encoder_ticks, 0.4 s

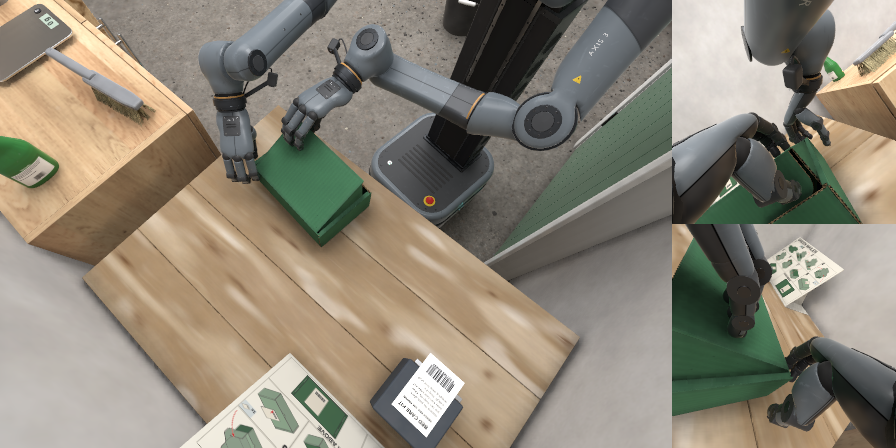R joints 37 16 -17 68 49 -64 -36, 684 -116 59, 4 6 -100, 62 78 7, 44, tips 16 17 123, 26 77 124, 6 77 124, -15 77 121. L joints 42 19 -78 92 -24 -80 96, 568 -75 116, 51 1 -86, -86 -3 -51, 45, tips 17 -16 124, 26 -77 125, 6 -77 124, -15 -75 121. Torso joints 710. Base. Camera 783 318 754, -20 -27 -94, -76 65 -2
2463,2226,1860,2822,2600,1324,1644,44,16,17,123,26,77,124,6,77,124,-15,77,121,2528,2269,1156,3090,1774,1142,3144,45,17,-16,124,26,-77,125,6,-77,124,-15,-75,121,710,0,0,2048

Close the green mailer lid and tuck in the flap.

2464,2226,1860,2820,2601,1324,1643,43,17,17,123,26,75,124,6,77,124,-16,77,121,2524,2262,1189,3107,1853,1134,3094,31,17,-17,124,26,-76,125,6,-77,125,-15,-74,121,710,0,0,2048
